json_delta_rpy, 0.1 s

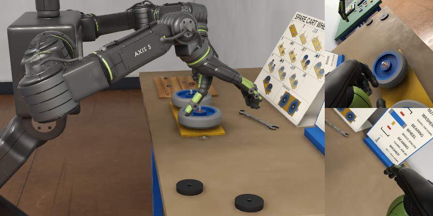R 422 -364 139, 0 0 -100, 96 27 0, 96, tips 15 -31 112, 21 124 112, 4 125 113, -12 125 110, -29 120 89. L 437 33 93, 0 -3 -100, -10 99 -3, 13, tips 18 -27 106, 17 -66 108, 6 -44 74, -10 -40 66, -21 -39 60. Base. Camera 200 -1458 508, 8 95 -31, 100 -9 -2

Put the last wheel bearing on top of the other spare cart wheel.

{"left": {"position": {"x": 2.6, "y": 23.1, "z": -0.6}, "rotation": {"roll": -0.1, "pitch": 0.1, "yaw": 1.2}}}
